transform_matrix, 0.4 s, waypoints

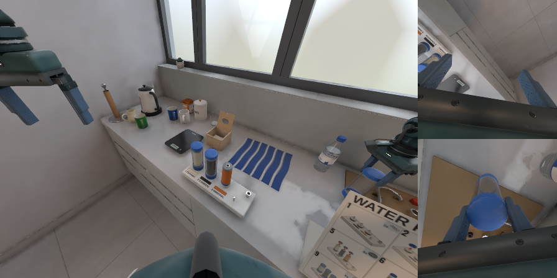R 427 -610 177, -1 -1 -100, 100 -4 -1, 56. L 380 316 454, 0 0 -100, 0 100 0, 110. Base. Camera 116 -1 601, 79 -1 -62, -1 -100 0
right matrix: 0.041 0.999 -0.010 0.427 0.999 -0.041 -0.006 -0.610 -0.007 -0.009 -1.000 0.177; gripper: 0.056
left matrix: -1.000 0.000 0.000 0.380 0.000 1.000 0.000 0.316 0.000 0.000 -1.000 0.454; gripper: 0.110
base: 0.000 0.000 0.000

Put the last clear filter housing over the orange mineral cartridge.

right matrix: -0.388 0.921 -0.003 0.448 0.921 0.388 -0.008 -0.450 -0.006 -0.006 -1.000 0.230; gripper: 0.046
left matrix: -1.000 0.000 0.001 0.380 0.000 1.000 -0.001 0.316 -0.001 -0.001 -1.000 0.454
